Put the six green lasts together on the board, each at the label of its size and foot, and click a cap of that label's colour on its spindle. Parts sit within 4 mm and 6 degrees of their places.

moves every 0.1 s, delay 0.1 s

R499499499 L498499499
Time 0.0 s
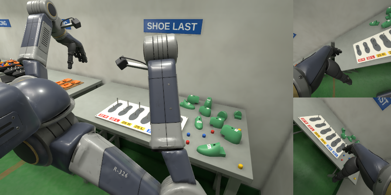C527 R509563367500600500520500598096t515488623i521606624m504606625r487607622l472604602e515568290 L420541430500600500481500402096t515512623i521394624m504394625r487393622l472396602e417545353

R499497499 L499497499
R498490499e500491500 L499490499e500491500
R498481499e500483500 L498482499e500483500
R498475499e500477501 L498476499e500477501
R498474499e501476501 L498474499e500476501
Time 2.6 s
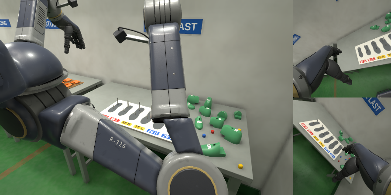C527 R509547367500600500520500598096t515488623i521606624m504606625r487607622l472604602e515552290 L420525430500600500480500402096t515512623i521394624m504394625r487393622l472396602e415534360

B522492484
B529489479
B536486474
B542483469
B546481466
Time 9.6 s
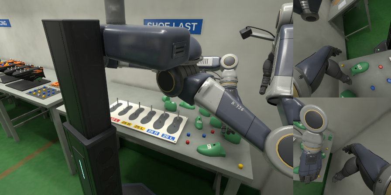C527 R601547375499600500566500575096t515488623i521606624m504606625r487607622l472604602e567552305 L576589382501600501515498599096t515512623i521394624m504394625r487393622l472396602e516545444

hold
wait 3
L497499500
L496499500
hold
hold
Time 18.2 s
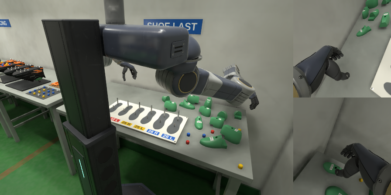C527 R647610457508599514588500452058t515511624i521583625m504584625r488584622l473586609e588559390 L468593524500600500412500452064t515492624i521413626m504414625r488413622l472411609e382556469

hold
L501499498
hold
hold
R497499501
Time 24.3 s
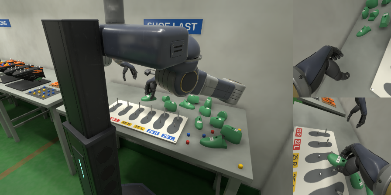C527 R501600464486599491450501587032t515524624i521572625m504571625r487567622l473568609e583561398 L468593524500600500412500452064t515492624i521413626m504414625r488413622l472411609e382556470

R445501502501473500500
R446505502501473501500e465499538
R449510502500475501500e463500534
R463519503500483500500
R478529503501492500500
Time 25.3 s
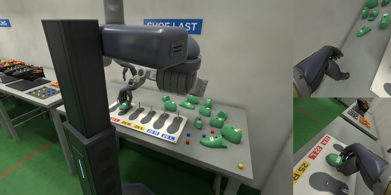C527 R466615467493599485411500545032t516524624i522572625m504571625r487567622l473568609e557567421 L468593524500600500412500452064t515492624i521413626m504414625r488413622l472411609e382556470

R501501500t500520494i499486497
Rt501524493i499484496m500493498
Rt501526491i499483495r500499500
Rt501529490i499481495m500492497
Rt502531489i499479494m500489497r500497499l500498500 L500499499
Rt502532489i499478494
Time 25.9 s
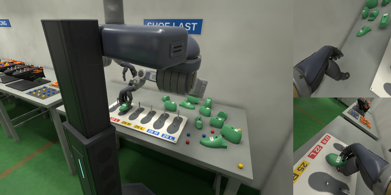C527 R466617467493599485410500544032t516524624i522572625m504571625r488567622l473568609e557567420 L468593524500600500412500452064t515492624i521413626m504414625r488413622l472411609e382556470

R499500500501500500500
R498500499501499500500t502531489i499480494
R497500499t501529490i499481495m501491497
R496500498500498500500t501526492i499483496m501492498r500499500
R495500497t501525493
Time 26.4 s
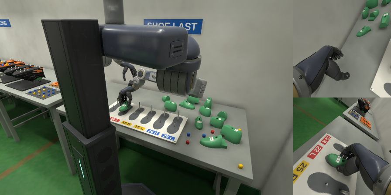C527 R465617467493599486410500543032t516524624i522571626m504570625r488566622l472567609e556567421 L468593524500600500412500452064t515492624i521413626m504414625r488413622l472411609e382556470

R496500497501499500500t501524493i499484496m500493498e498497503
R498502498501499500500t500522494i499485496
R499503498t501521494i499486496
R500504498t501520495m500494498
R500506498t501519495i499488497
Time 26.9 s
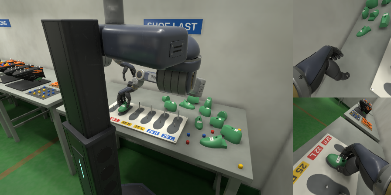C527 R464618467494599486409500541032t515523624i521571626m504570625r488566622l472567609e555567421 L468593524500600500412500452064t515492624i521413626m504414625r488413622l472411609e382556470

R500507498t502524493i499485496m500493497
R500499498t502528492i499483496
hold
hold
Rm501492498
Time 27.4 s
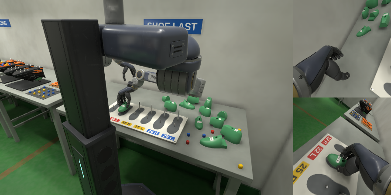C527 R464618467494599486409500541032t515524624i521571626m504570625r488566622l472567609e555567421 L468593524500600500412500452064t515492624i521413626m504414625r488413622l472411609e382556470

hold
hold
R500498498t502525492
R500497498
R500497499t501524493i500484496m500493498
R500497499
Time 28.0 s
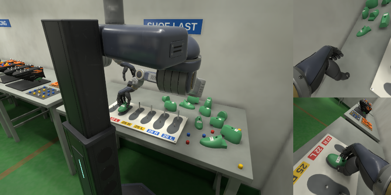C527 R464617467494599486409500541032t515524624i521571626m504570625r488566622l472567609e555567421 L468593524500600500412500452064t515492624i521413626m504414625r488413622l472411609e382556470

hold
Rt501523494i499485496
Rt501522494
hold
Rm501493498
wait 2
R499499498
R497500497
R498502497500499500500
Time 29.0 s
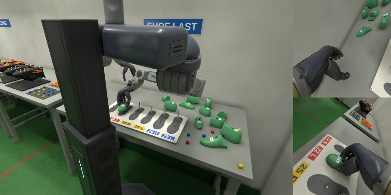C527 R464617467494599486409500541032t515523624i520571626m504570625r488566622l472567609e555567422 L468593524500600500412500452064t515492624i521413626m504414625r488413622l472411609e382556470

R499504497t501516496i500489497m500495498r499500500
R500504498
R500504499
R500505499t502518495i500488497
R500504499t502520494i500487497m500494498
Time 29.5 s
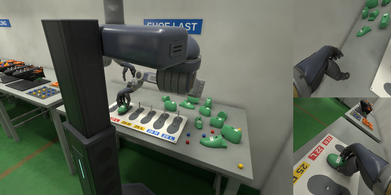C527 R463619466494599486409500540033t515523624i521571625m504570625r487566622l472567609e555568421 L468593524500600500412500452064t515492624i521413626m504414625r488413622l472411609e382556470

R500504498t502521494
R500504498t502522494i499486497r501499500
R500505499t502523493i499485496m501493498
R500505499t502525493i499484496
R500504498i500484496
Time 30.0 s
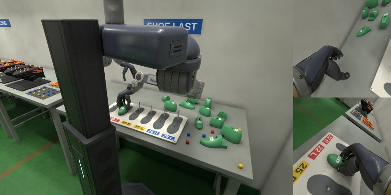C527 R463622466494599486409500541032t515523624i521571626m504570625r488566622l472567609e554570421 L468593524500600500412500452064t515492624i521413626m504414625r488413622l472411609e382556470

R500503498
R500503499t502527492i500483496m500492498
Rt502529490i499483495
hold
Rt502527492i499485496
Rt501520495i500489497m500495498
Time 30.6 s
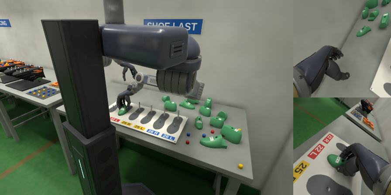C527 R463623466493599486409499540031t515523624i521570625m504570625r488565621l472567609e554570420 L468593524500600500412500452064t515492624i521413626m504414625r488413622l472411609e382556470

Rt500507499i500496500m500498500
Rt500499500i500501500m500501500r500501500l500501500
R501501499t500498500i500502500m500502500r500503500l500503500
R501499498t500498500i500503500m500504500r500505500l500504500
R501491498t500497500i500504500m500505500r500506500l500505500
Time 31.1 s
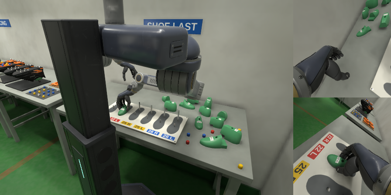C527 R463623466494599486409500540036t515520625i521572625m504571625r488567621l472568609e554570420 L468593524500600500412500452064t515492624i521413626m504414625r488413622l472411609e382556470

R500480499t500491500i500511500m500510500r500513500l501513500e502488506
R500467499500501500500i500508500m500508500r500512500e504481508
R503459500499503500500t500499500i500501500m500501500r500505500l500506500e506479507
R514462506499513500500t500494500i500505500m500506500r500508500l499509500
R526471513499523499500i500506500m500506500r500507500l500506500
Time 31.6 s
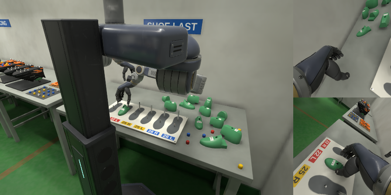C527 R464608467493599486410500545051t515514625i521580626m504580625r488580621l473581610e556563423 L468593524500600500412500452064t515492624i521413626m504414625r488413622l472411609e382556470

R533482517498530499500
R536491518498533499500l500502499e519490490
R537496518498534498500e516491491
R536498519498535498500e511493494
R536499519498535498500e507493497
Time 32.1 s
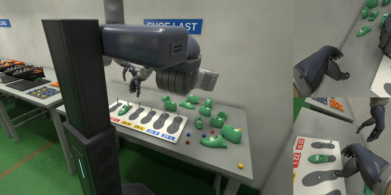C527 R481601476488599488445504583064t515508625i521586626m504586625r488587621l472589609e567557418 L468593524500600500412500452064t515492624i521413626m504414625r488413622l472411609e382556470

R537499519499535497500
R536499519499535497500
R536500519499535497500
R536500519499535496500e493494508
R536499518499535496500e491490511
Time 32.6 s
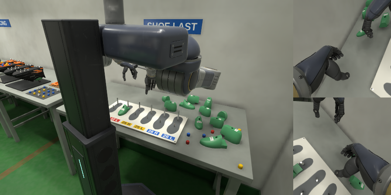C527 R502601490487599494515508599064t515507625i521586626m504586625r488587621l472589609e568555418 L468593524500600500412500452064t515492624i521413626m504414625r488413622l472411609e382556470

R536499518499535496500
R535500519499535496500
R535500519499534495500
R535501519499534495500e477492517
R535505519499534495500e473492518
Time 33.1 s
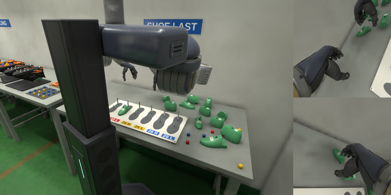C527 R522601501493600499573506568064t515507625i521586626m504586625r488587621l472589609e561552425 L468593524500600500412500452064t515492624i521413626m504414625r488413622l472411609e382556470

R533510518500531494500
R526514513500522496500
R518516508500512498500
R510513504
R504509500
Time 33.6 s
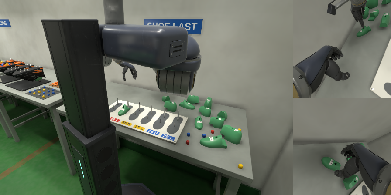C527 R536608510499600499595501532064t515507625i521586626m504586625r488587621l472589609e548551431 L468593524500600500412500452064t515492624i521413626m504414625r488413622l472411609e382556470

hold
R500502498
hold
hold
R500499499
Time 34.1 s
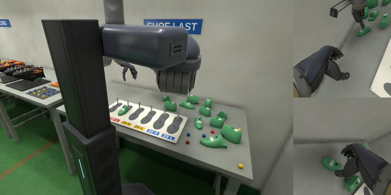C527 R537610510500600500595500532064t515507625i521586626m504586625r488587621l472589609e547552431 L468593524500600500412500452064t515492624i521413626m504414625r488413622l472411609e382556470

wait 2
R499505498500501500500
R499511498
R499518498
R500523498501501499500
R500525498
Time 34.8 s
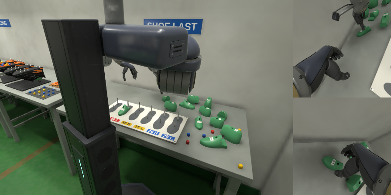C527 R536615510500600500595501532064t515507625i521586626m504586625r488587621l472589609e546554431 L468593524500600500412500452064t515492624i521413626m504414625r488413622l472411609e382556470

R500523499t500503500i500497500m500496500r500496500l500494501
R499518499t500511500i500489500m500488500r500488500l500486501
R500513498i500489500m500488500r500488500l500487500
R500508498t500510500i500488500m500488500r500489500l500490499
R500504498t500504500i500494500m500495500r500495500l500496500e498498501
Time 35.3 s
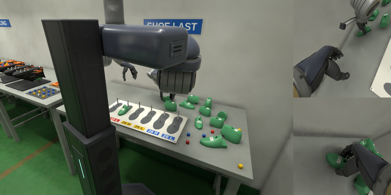C527 R536627510500600500595500531046t515516625i521577626m504576625r488577621l472577610e542560431 L468593524500600500412500452064t515492624i521413626m504414625r488413622l472411609e382556470

Rt500506498i500496499m500499499r500496500l500497500
Rt502524494i499489497m500496498
Rt504540487i499481495m500492497
R500501499t504542485i499478494m500490497r500494499
Rt504542484i499475493m501487496l500498500
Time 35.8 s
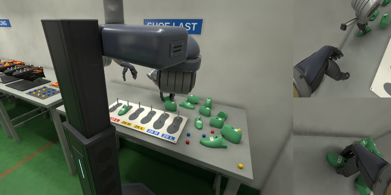C527 R536627510501600500595499531041t515518624i521575625m504574625r488572622l472572609e542559431 L468593524500600500412500452064t515492624i521413626m504414625r488413622l472411609e382556470

hold
R500499498t503540486m501487497
R500490498t502537487i500477494m500488497
R501477498t501534489i501479495m500489497
R501462499t501530491i501481496m501491497
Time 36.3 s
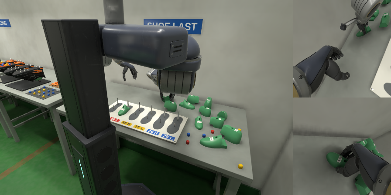C527 R536627510501600500595499531040t516519624i520575625m504573625r487570621l472570609e542559431 L468593524500600500412500452064t515492624i521413626m504414625r488413622l472411609e382556470

R499453497500497500500t500527493i500483497m501492498r500496499
R494453489500488500500t500525494i499484497r500497499e526481495
R489459479500479500500t500523494i499485497m500492498e537486486
R485472470500471500500t500522495i500486497m500493498e541493479
R481484465499465500500e540499474
